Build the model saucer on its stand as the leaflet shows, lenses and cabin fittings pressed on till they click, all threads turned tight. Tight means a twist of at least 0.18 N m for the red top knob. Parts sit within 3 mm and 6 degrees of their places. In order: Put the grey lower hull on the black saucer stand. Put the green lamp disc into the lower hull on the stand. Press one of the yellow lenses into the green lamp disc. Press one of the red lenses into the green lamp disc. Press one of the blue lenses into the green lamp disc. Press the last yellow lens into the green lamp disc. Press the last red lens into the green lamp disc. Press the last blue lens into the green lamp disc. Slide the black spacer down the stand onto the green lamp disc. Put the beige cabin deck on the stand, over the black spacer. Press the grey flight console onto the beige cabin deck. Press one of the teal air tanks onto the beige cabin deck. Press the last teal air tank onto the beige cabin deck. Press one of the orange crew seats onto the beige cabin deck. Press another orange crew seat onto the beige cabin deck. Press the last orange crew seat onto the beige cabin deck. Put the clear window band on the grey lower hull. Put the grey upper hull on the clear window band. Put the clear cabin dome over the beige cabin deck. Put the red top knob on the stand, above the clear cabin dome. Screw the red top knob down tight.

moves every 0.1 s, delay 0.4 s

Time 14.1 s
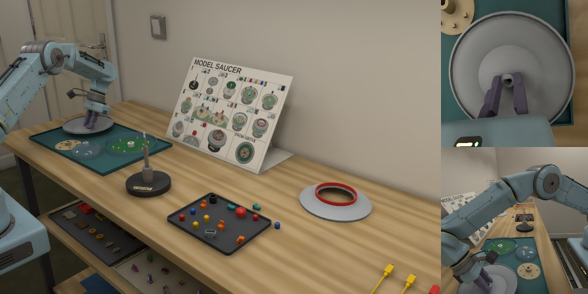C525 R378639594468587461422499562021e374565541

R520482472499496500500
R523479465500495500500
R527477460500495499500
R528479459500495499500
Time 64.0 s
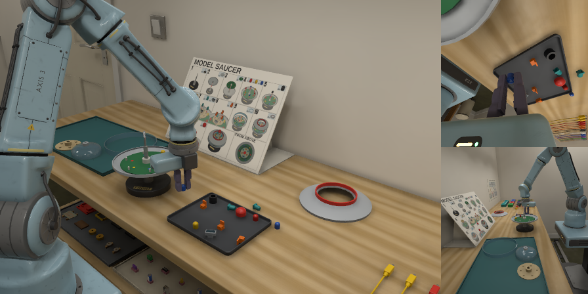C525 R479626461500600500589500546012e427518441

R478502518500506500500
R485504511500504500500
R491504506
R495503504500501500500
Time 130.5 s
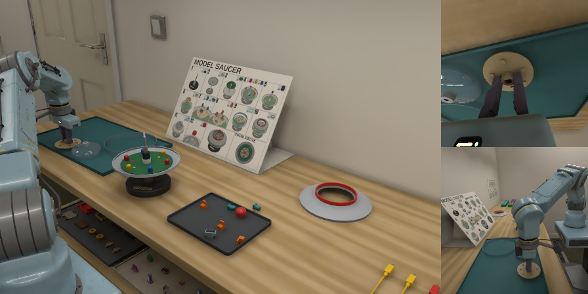C525 R371639558499600500422500563021e380562480

R531476473500494499500
R535475469500494499500
R536476468499493500500
R536477468499493500500
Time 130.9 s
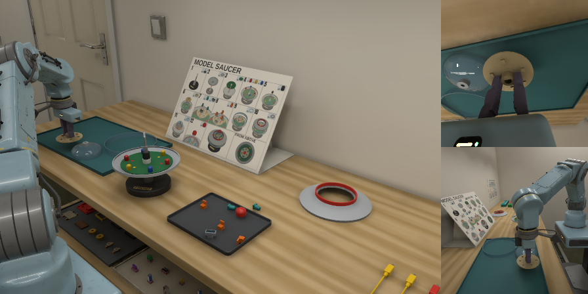C525 R374632555499600500421499562021e382555477

R536477468499494500500
R536478468500494500500e517472473
R537479468500493500500
R537480468499493499500
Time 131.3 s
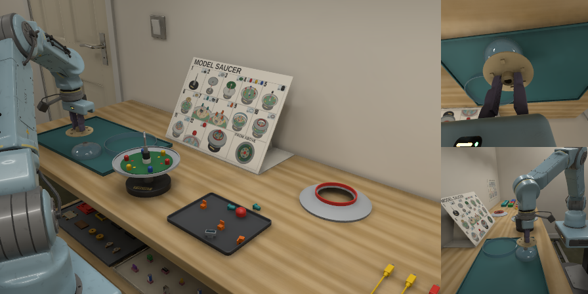C525 R388622544500600501416499554021e390538466

R537481468499493499500
R537481467500494500500
R538481467500494500500
R538482467499493500500
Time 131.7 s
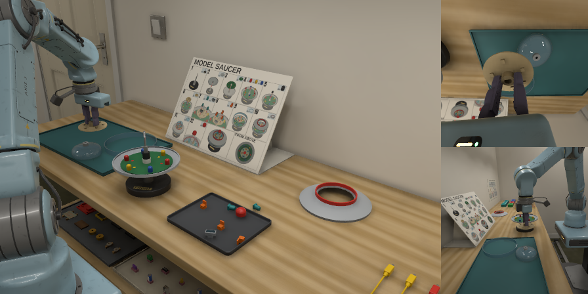C525 R403612530499600501411499546021e398526454

R537484467499493500500
R538486466500494500500
R538489467500494500500
R535495470500494499500
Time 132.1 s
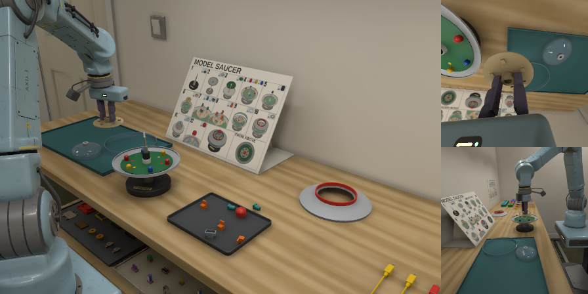C525 R422603514500600501406499535021e407517441

R531501473500494499500
R523505480500496500500
R516506486500497500500
R509505493
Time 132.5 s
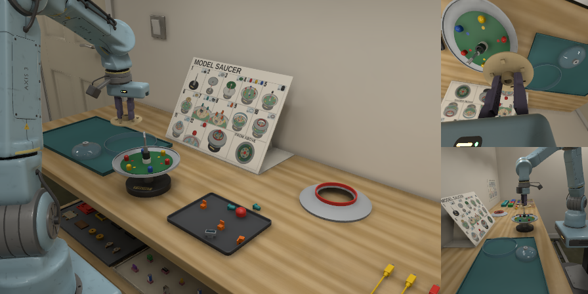C525 R438597500499600500403499526021e414511429

R504503496
R502502499
hold
hold
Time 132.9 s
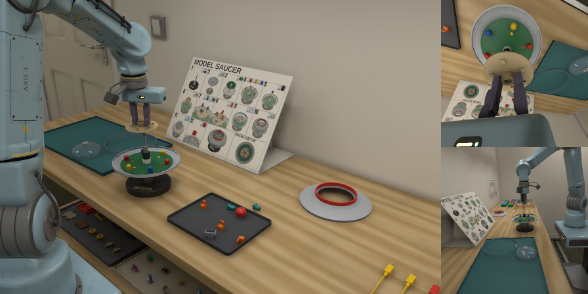C525 R449598491500600501402500519021e418510424

hold
hold
hold
hold
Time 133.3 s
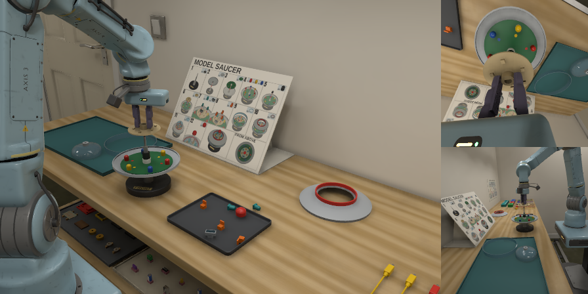C525 R450599490500600501402500519021e418510424

R500501499499499500500
R499503499
R499504499
R500505499
R500506500
R500506500
R500505500
R500505500
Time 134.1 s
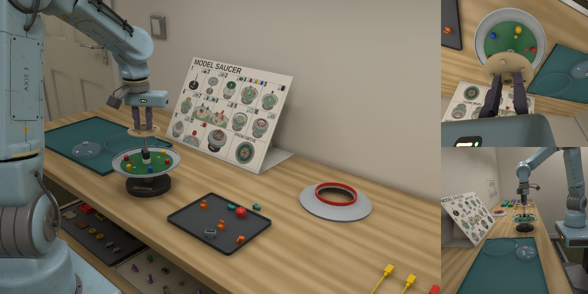C525 R450600489500600500402500518021e418510425

R500506501
R500506500
R500506500
R500506500
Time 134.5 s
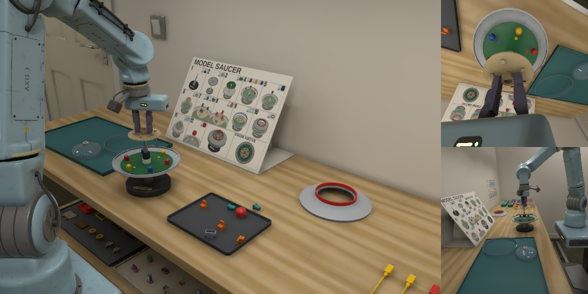C525 R450603489500600500402500518021e418510426

R500506500
R500505500
R500505500
R500505500
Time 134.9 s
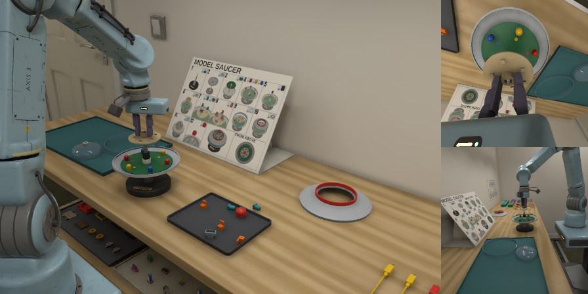C525 R450605489500600500402500518021e418511427

R500506500
R500506500
R500506500
R500505500
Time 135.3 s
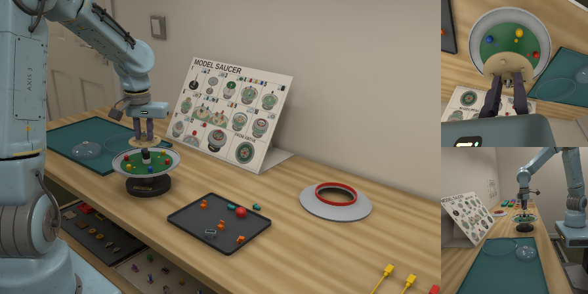C525 R450608489500600500402500518021e418511429

R500505500
R500505500
hold
R500501500
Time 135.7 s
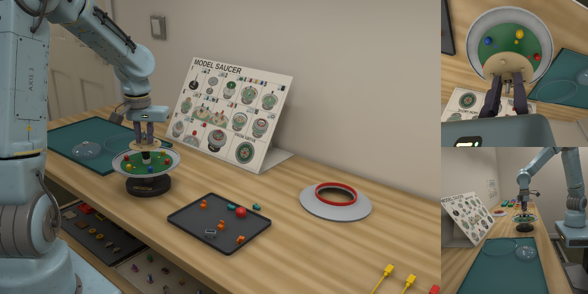C525 R450610489500600500402500518021e419512430

hold
hold
R500503500
R500507500
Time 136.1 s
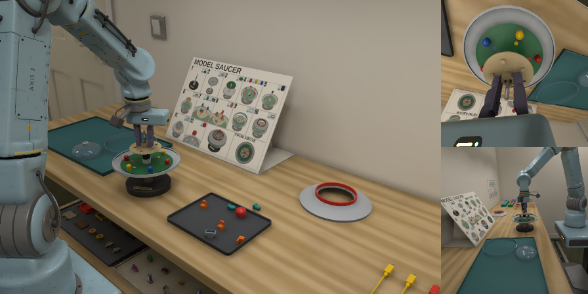C525 R450612489500600500402500518021e419512431

R500508500
R500506500
R500504500
hold
hold
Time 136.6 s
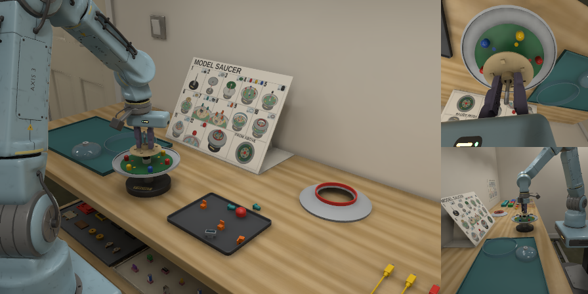C525 R450614489500600500402500518021e419513432

R500500500
hold
hold
hold
R500500500500500500510
R500500500500500500509
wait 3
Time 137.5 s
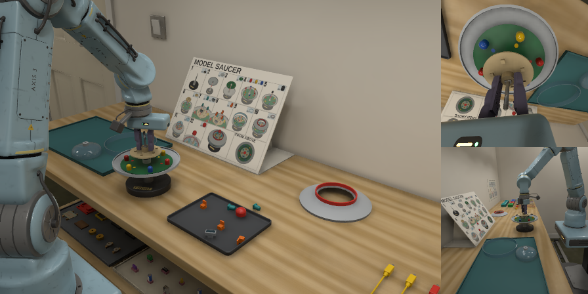C525 R450615489500600500402500518021e419513433

hold
R499494500
R499487500500500500504
R500475498
R504466496
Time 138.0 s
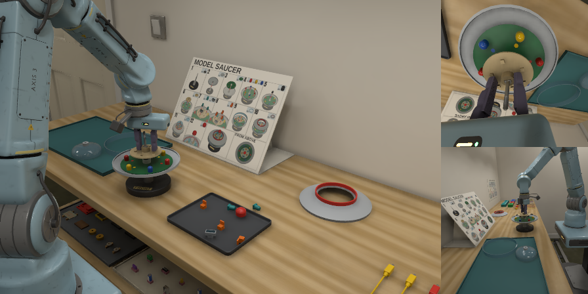C525 R450615489500600500402500518030e419513433

R510469487
R518479477500499500500
R525495468
R529508462
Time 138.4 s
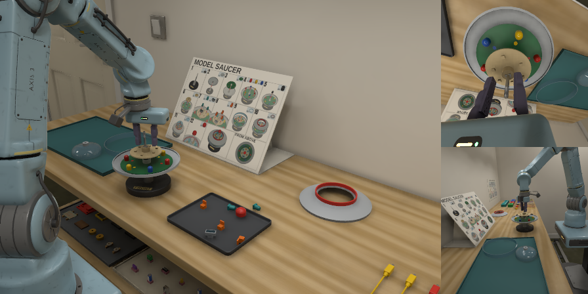C525 R450609489500600500402500518034e419512429

R530517461
R530520462
R530523462500499500500
R529524462
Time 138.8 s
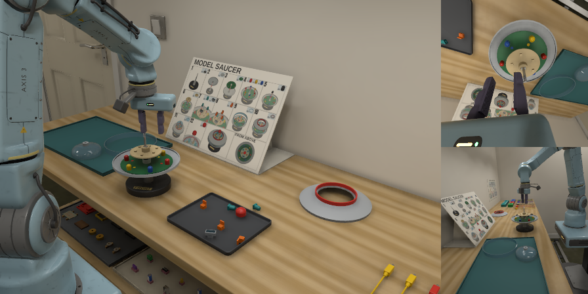C525 R455600482500600500401500517034e420509419

R529525462
R528526463
R528528464
R527528465
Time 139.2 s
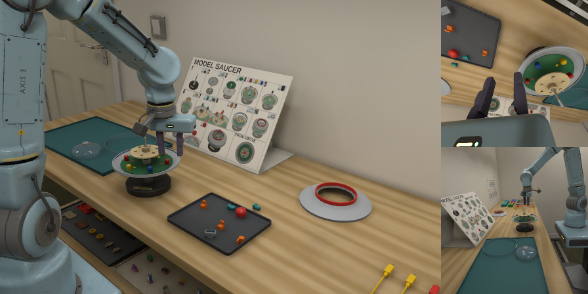C525 R470609464500600500401500516034e424508417

R525528468500499499500
R522527471
R516521479e523510509
R511515486500500500500
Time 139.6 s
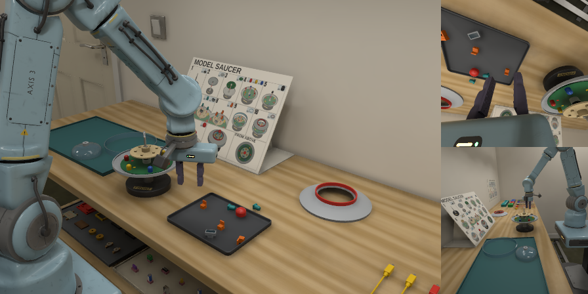C525 R483620448499600500401499516034e432511421

R506508493
R504505496
hold
hold
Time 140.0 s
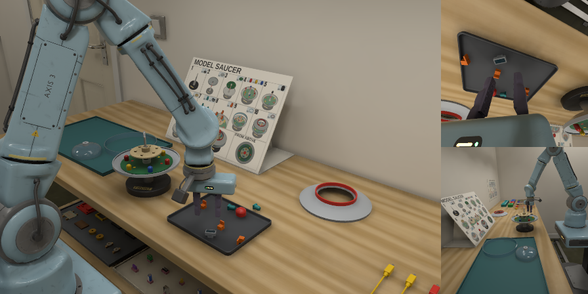C525 R491630436500600500401500515034e444515425

hold
hold
hold
R499505500
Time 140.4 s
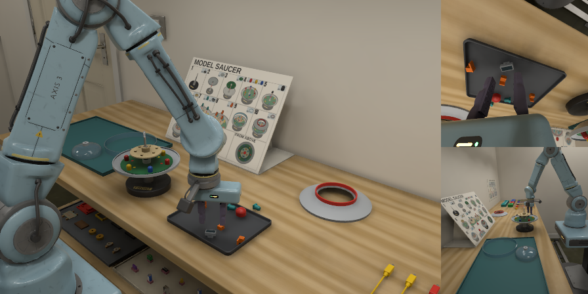C525 R494634433500600500401500515034e447516426

R499511500
R500516500
R500517500
R501512499
R501506500
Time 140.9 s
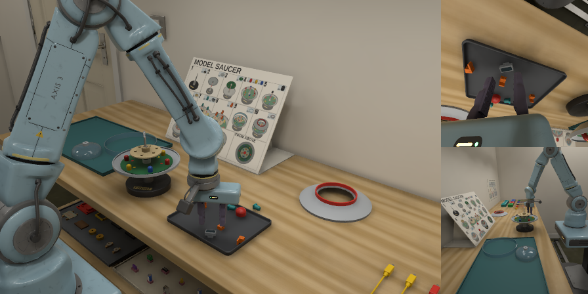C525 R494635433500600500401500515034e448516426

R501502500
hold
hold
R500500500500500500466
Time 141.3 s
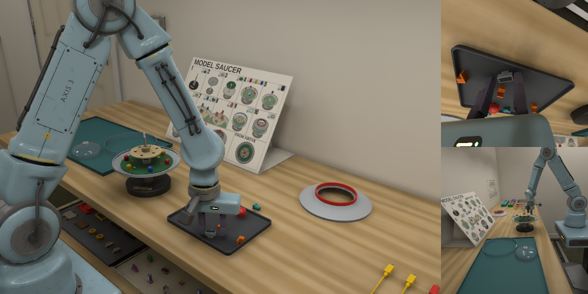C525 R494641433500600500401500515034e453519428

hold
hold
hold
hold
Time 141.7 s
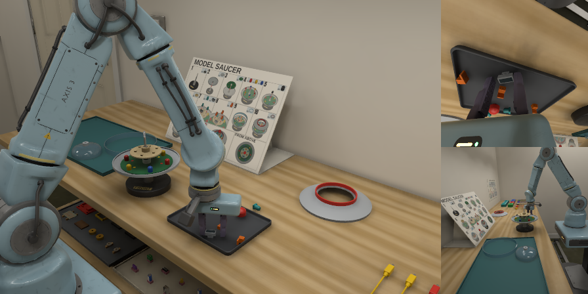C525 R494642433500600500401500515034e453520428

hold
R500494500
R500487500
R499484502
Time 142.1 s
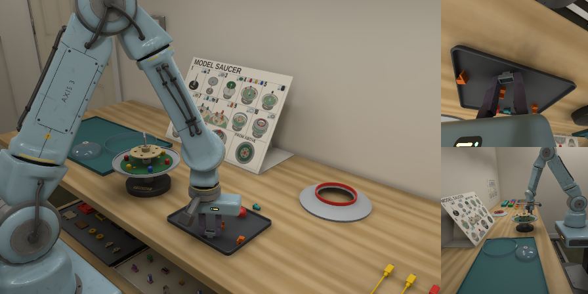C525 R494642433500600500401500515023e453520428

R496484505
R490482511
R483478518
R475477527499501500500
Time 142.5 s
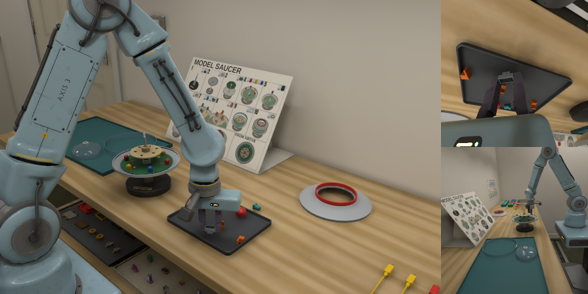C525 R494638433500600500401500515023e451518427

R469477534
R466479538
R466481538500501501500
R466483539
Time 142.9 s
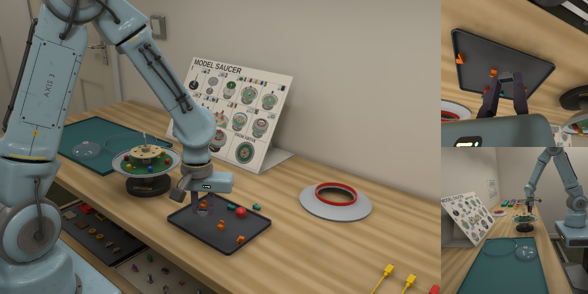C525 R489629439500600500401500515023e442514425

R465484539
R465486539501501500500
R465488539e483500505
R466491538
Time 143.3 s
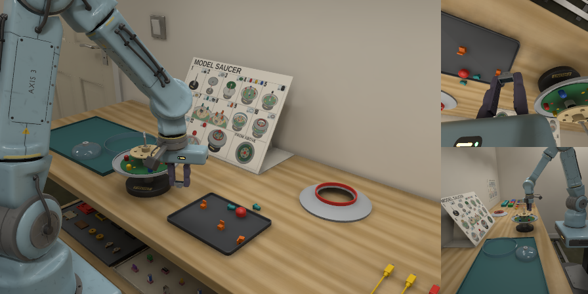C525 R474620455500600499401500517023e429510423

R468494536
R476497527500501500500
R484499518
R490500511
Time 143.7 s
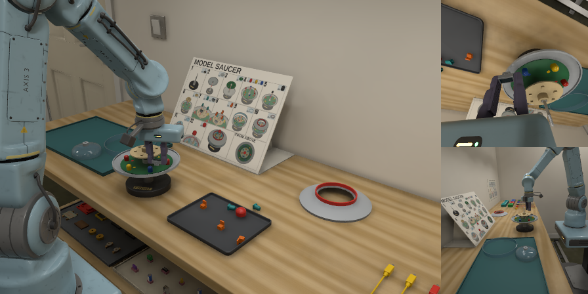C525 R461615470500600500402500518023e422510423

R495500506
hold
hold
hold
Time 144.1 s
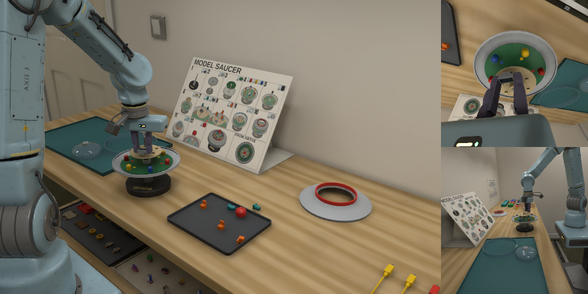C525 R450613482500600500402500519023e418511427

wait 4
R500501500500499500500
R500502499501499500500
R500504499
R501504500
R500504501
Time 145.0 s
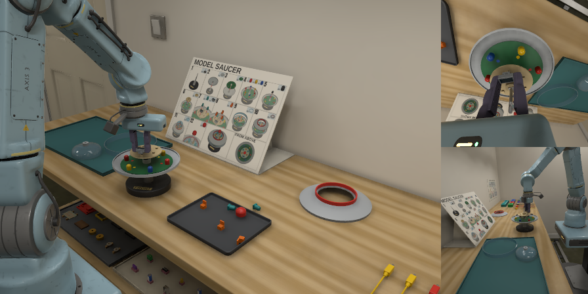C525 R448613483500600500402500519023e417511428

R500504500
hold
hold
R500502499504500499500
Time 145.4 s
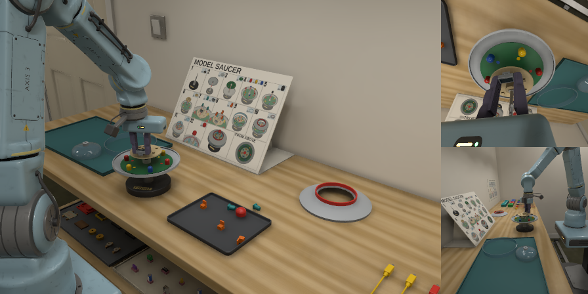C525 R449614483500600501402500518023e417511428

R500503499508500499500
R500505499508500499500
R500507499504500499500
R500507499
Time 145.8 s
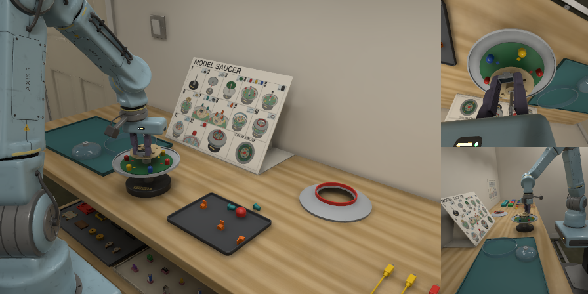C525 R449615483500600501402500518023e417511429

R500508499500500501500
hold
hold
hold
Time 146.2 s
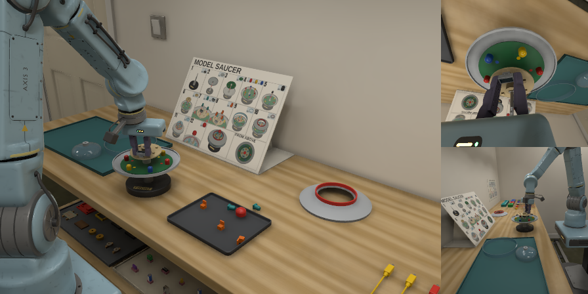C525 R449616483503599511402501518023e418510425

R499504499496502501500
R499501500493503502500
R499499500492503502500
R500499500493501502510
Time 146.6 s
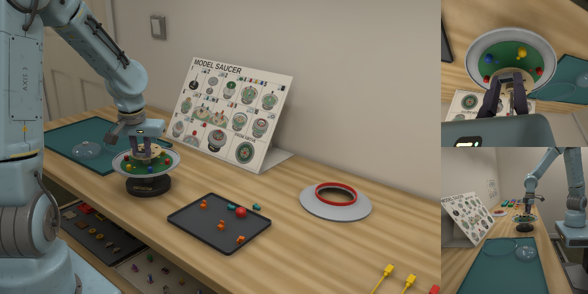C525 R449616483503599512402501518023e418510425

R500500499496500501509
hold
hold
R500500500
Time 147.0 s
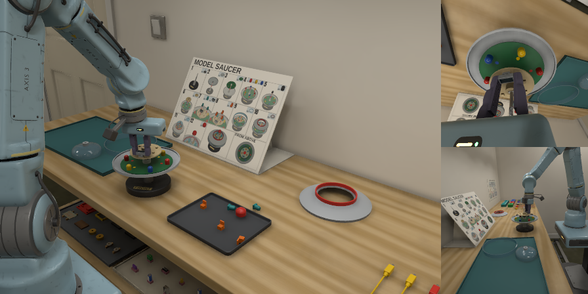C525 R448615483501600504402501521023e417511427

hold
hold
hold
hold
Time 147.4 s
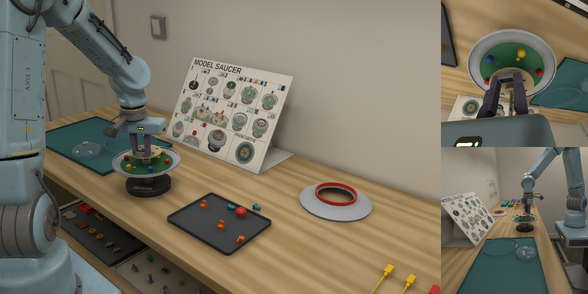C525 R448615483501600501402501521023e417511429

hold
R499494500
R499488500
R500485500
R502486500500499500500
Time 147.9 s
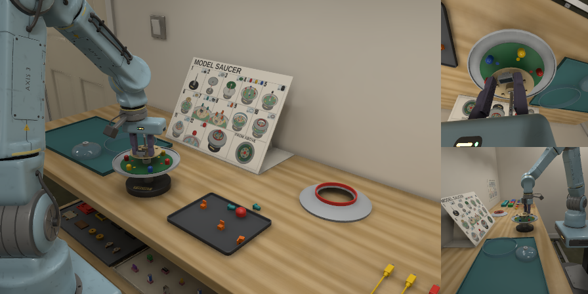C525 R448615483501600501402500521032e417511429

R508492497501497500500
R517498494501494500490
R529504491502490500500
R539507487502487500500
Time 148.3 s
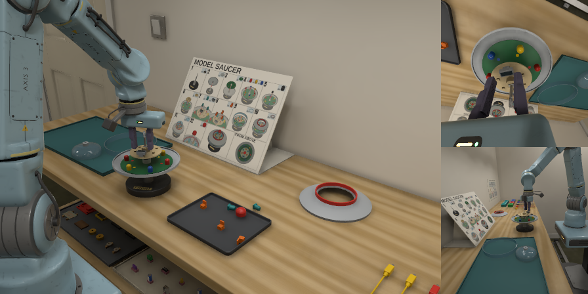C525 R448610483501600501402500521032e417510426

R545510484502485500500
R547512484503483500500
R548514484503483500500
R548514484503483500500
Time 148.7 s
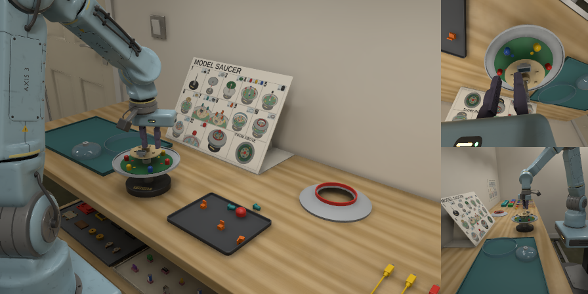C525 R458610480500600503400500509022e420510424

R547515484503483500500e530510511
R546516484503483500500
R546516484503483501500
R548517484503483501500
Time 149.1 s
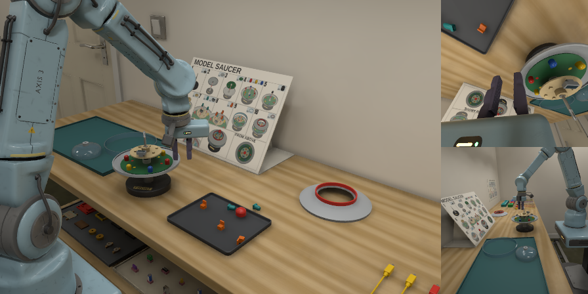C525 R478616474498600507401499484022e429512428

R547518484503483501500
R545519484502483501500
R541519485502485501500
R537518487502486501500
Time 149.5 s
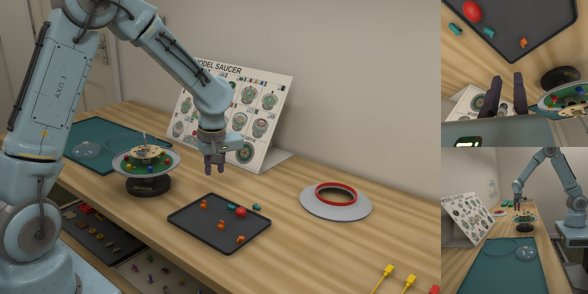C525 R499622467495599510408499460022e444517432

R528515490502489501500
R518511493501493500500
R509506497501496500500
R505503499
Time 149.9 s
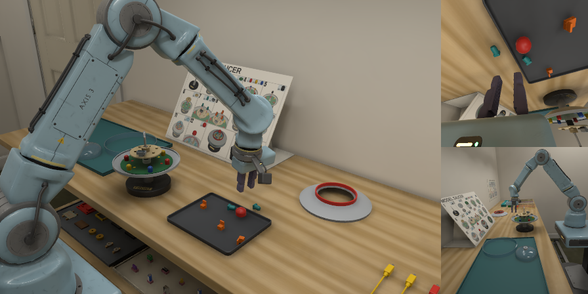C525 R517631460490599512421499439022e462526431

R502502499
hold
R500500500
hold
